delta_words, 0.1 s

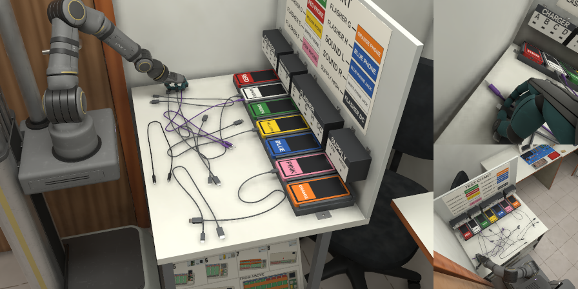R -163 963 1446, -3 95 31, 100 0 8, 3, tips 16 28 89, 15 50 90, 5 37 56. Base. Camera 1760, -1 65 76, 100 1 0

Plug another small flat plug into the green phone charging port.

R left 1 down 2 tipaway 0 close 1t499500501i500500501m500500502 B500500500
